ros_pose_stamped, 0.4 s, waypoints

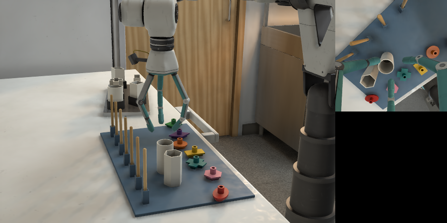R 533 7 996, -1 -1 -100, -96 -27 1, 54, tips 0 -33 199, 29 17 199, -29 17 199. Base. Camera 903 1022 1425, -33 -88 -34, -94 35 0
pose: {position: {x: 0.5325, y: 0.0072, z: 0.9960}, orientation: {x: 0.798, y: -0.603, z: -0.002, w: 0.004}}
gripper: {position: 0.0544}
thumb: {thumb_x: 0.0000, thumb_y: -0.0334, thumb_z: 0.1992}
index: {index_x: 0.0294, index_y: 0.0172, index_z: 0.1990}
middle: {middle_x: -0.0288, middle_y: 0.0166, middle_z: 0.1993}
base: {forward: 0.0000, left: 0.0000, turn_left: 0.000}

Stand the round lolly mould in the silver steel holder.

pose: {position: {x: 0.5324, y: 0.0262, z: 0.9821}, orientation: {x: 0.798, y: -0.603, z: -0.002, w: 0.001}}
gripper: {position: 0.0546}
thumb: {thumb_x: 0.0000, thumb_y: -0.0333, thumb_z: 0.1992}
index: {index_x: 0.0295, index_y: 0.0174, index_z: 0.1990}
middle: {middle_x: -0.0290, middle_y: 0.0166, middle_z: 0.1993}
base: {forward: 0.0000, left: 0.0001, turn_left: 0.000}
